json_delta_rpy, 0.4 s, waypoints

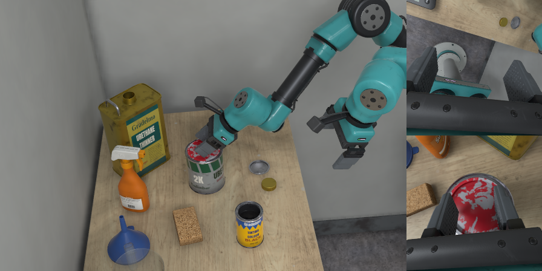R 808 -5 149, 74 3 -68, 5 -100 0, 52. L 479 271 391, 36 -18 -92, 25 -93 28, 94. Camera 612 1257 1259, 11 -75 -65, -99 -9 -8

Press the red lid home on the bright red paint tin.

{"right": {"position": {"x": -4.3, "y": -1.7, "z": 18.2}, "rotation": {"roll": -0.2, "pitch": 1.2, "yaw": 0.1}}, "left": {"position": {"x": 0.7, "y": 0.0, "z": -0.3}}}
